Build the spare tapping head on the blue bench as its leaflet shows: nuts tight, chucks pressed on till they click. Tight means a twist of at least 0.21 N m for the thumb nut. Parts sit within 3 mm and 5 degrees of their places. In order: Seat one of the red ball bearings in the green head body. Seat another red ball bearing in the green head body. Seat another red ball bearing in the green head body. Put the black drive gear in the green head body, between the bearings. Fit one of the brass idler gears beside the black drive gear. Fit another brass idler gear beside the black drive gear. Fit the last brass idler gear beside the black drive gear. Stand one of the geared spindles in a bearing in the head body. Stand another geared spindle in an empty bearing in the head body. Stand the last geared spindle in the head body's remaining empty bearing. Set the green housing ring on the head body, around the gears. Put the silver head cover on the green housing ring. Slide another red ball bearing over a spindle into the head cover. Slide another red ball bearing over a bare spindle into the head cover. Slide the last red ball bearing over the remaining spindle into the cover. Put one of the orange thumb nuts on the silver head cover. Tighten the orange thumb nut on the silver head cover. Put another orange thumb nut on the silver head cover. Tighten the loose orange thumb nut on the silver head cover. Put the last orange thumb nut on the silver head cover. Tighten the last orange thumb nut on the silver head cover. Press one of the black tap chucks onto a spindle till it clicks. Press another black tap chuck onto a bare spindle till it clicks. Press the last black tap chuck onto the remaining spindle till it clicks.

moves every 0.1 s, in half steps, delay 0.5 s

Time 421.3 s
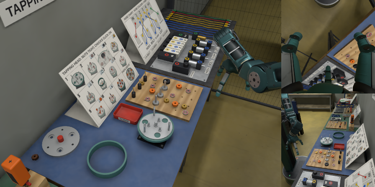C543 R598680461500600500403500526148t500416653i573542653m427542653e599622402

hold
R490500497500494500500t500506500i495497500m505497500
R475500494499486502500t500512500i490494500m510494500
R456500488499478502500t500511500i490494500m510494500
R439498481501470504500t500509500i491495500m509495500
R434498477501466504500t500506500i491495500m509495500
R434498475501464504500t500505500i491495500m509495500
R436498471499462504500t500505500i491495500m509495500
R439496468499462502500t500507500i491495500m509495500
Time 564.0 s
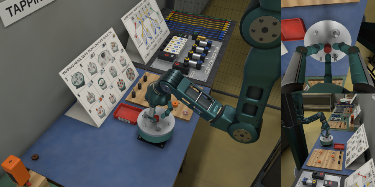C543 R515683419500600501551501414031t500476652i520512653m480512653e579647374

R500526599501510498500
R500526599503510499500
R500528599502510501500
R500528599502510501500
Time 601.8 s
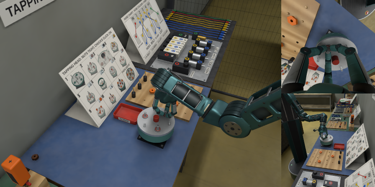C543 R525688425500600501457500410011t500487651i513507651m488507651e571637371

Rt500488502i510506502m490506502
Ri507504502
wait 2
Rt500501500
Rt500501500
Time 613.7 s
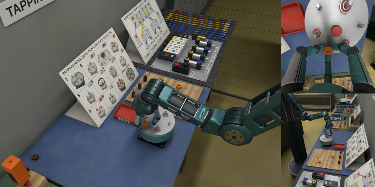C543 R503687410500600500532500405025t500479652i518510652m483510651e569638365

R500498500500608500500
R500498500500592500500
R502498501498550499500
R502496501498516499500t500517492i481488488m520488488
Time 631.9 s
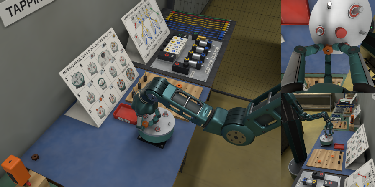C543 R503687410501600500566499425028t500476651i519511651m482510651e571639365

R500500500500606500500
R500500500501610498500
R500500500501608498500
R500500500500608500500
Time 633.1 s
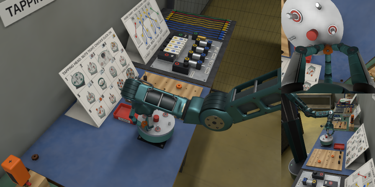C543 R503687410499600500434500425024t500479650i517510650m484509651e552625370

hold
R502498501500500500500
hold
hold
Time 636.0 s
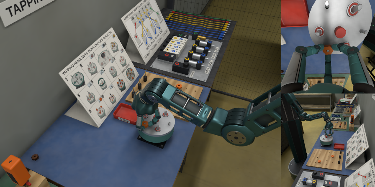C543 R503687410500600500547500412024t500479651i517510651m484509651e570638365

R502498501500608500500
R502498501498600499500
R503498499498564499500
hold
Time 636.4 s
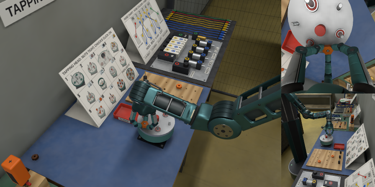C543 R503687410500600500469500405024t500479651i517510651m484509651e558631367

R503498499500504500500
hold
R503498499
Rt500511495i484491491m516491491
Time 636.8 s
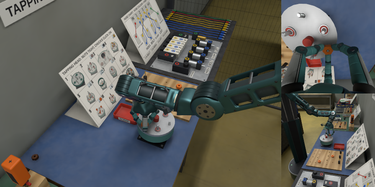C543 R503687410500600500410500456024t500479651i517510651m484510651e546618375

R503498499500498500500t500504499i494497498m506497498
R503498499500488500500t500499500i501500500m499500500
R501500498500452500500t500499500
R501500498500412500500
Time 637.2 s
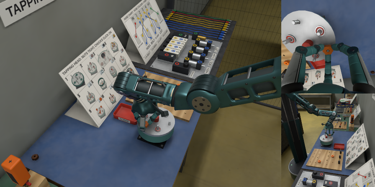C543 R503687410500600500406500466024t500479651i517510651m483510651e545616376

R501500498500392500500
R502500501500390500500
R502500501502390501500
R500500500501390503500t500501499
R500500500501390503500
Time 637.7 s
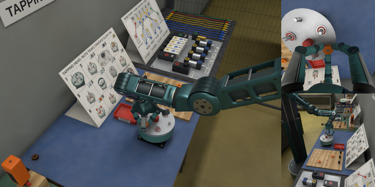C543 R503687410500600500412500453028t500477651i519511651m482511651e546619374

R500500500501390503500
R502500501500390500500
R501500503500398500500t500496501i502501501m498501501
R499500502501438503500t500505499i491495497m508495497
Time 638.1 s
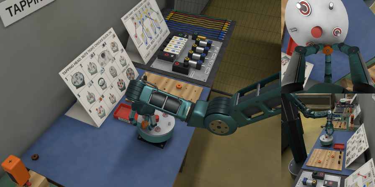C543 R503687410501600499473500404028t500477651i519511651m481511651e558631367

Rt500515494i480489489m519489489
Rt500522490i472484482m528484482
R500500500500510500500t500516492i476486485m523487485
R500500500500548500500t500511495i482490490m517490490
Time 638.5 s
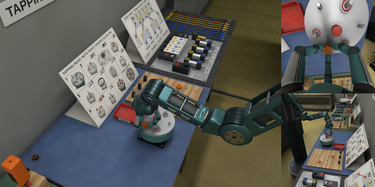C543 R503687410501600500552499414028t500476651i519511651m482511651e570638365

R500500500500586500500
R500500500500604500500t500513494i481489489m519489489
R500500500500610500500t500515492i478487486m522488486
R500500500500610500500t500517491i475486484m524486484
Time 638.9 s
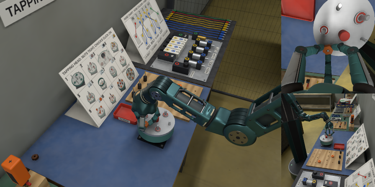C543 R503687410500600500573500432023t500479650i517510651m484509651e573639365

R500500500500608500500t500518491i474485483m525486483
R500498500500608500500m526485483
R500498500498608499500
R500498500498608499500
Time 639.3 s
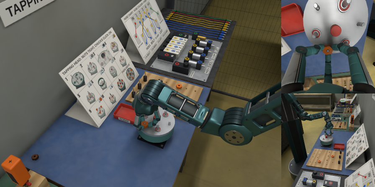C543 R503687410500600500528500404023t500479650i517510651m484509651e567637365

R500498500501602498500t500514493i480489488m520489488
R502498501501564498500t500505498i493496497m507496497
R503498499500514500500t500499500i501500500m499500500
R501498498500456500500
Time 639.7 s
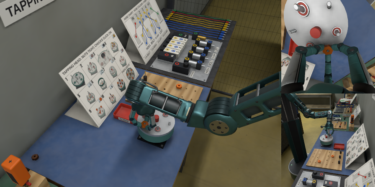C543 R503687410499600500450500413023t500479650i517510651m484509651e555629369

R501500498498412499500
R503500499500394500500
R502500501500392500500
R500500500500390500500
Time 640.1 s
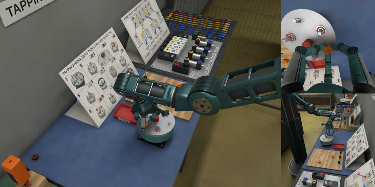C543 R503687410500600501407500464024t500479650i517510651m483510651e545616376

R500500500502388501500
R500500500501390503500m503499499
R502500501499392502500t500502499i498499499
R502500501499390502500
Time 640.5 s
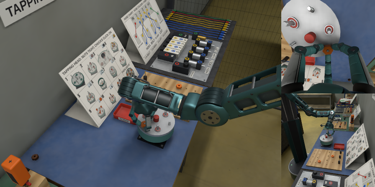C543 R503687410500600500437500423028t500477651i518511651m481511651e552626370

R500500500501398503500t500500501i497498499m503498499
R499500502501438503500t500509497i486492494m514492494
Rt500518492i476486486m523487486
Rt500520489i473484482m526485482
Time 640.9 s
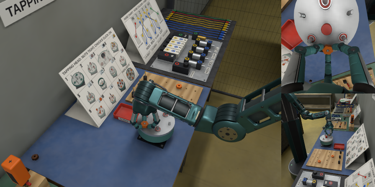C543 R503687410501600500513500401027t500477651i519511651m482510651e565635365

R499500502500502500500t500519490
R499500502500504500500t500517492i477486485m523487485
Rt500518491i474485483m525486483
hold
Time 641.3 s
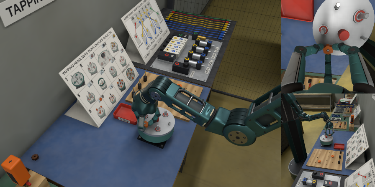C543 R503687410500600500572500431026t500478651i518510651m483510651e572639366

hold
R500500500500546500500i475486484m524486484
R500500500500590500500i474485483m525486484
R500500500501608498500m525486483
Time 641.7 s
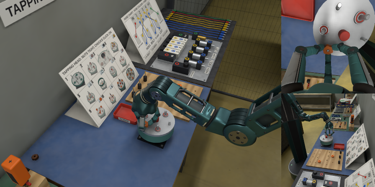C543 R503687410500600500572500431023t500479650i517510651m484509650e573639365

R500500500501608498500
R500500500500608500500
R500500500500608500500
R500500500500608500500
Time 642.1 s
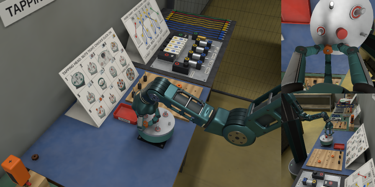C543 R503687410499600500554500416023t500479650i517510651m484509650e572639365

R502500501500608500500
R502500501498608499500
R502500501499602497500
R503498499501562498500
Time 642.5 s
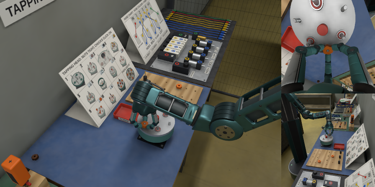C543 R503687410499600500478500403023t500479650i517510651m484509650e561633366

R503498499500522500500
hold
hold
Rt500510496i486492493m514492493
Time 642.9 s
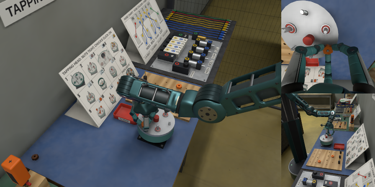C543 R502687410499600500414500448023t500479650i517510651m484509650e549622373

R503500499500490500500t500499500i499500500m501500500
R503500499500452500500i501500500m499500500
R501500498500412500500
R503500499500392500500
